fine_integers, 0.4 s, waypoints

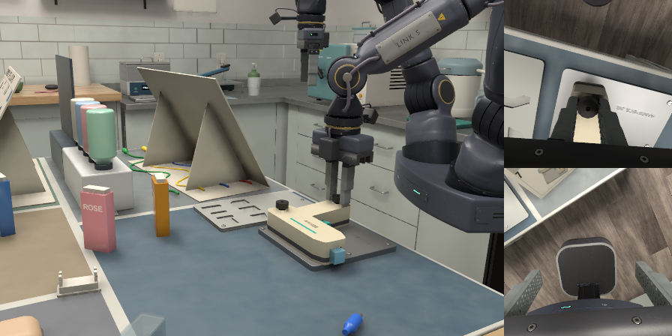R 444 -42 1102, 0 0 -100, 0 -100 0, 110. L 437 313 913, 0 0 -100, -58 81 0, 23. Base. Camera 652 1169 1195, -6 -96 -26, -100 5 2
44401,-4217,110177,31403,0,-32,11000,43729,31344,91296,-9564,29909,-17,2349,0,0,0

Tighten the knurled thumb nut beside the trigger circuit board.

44448,-4251,110157,31407,-11,-21,11000,43770,31323,91271,-9463,29923,-30,1775,1,-4,-3
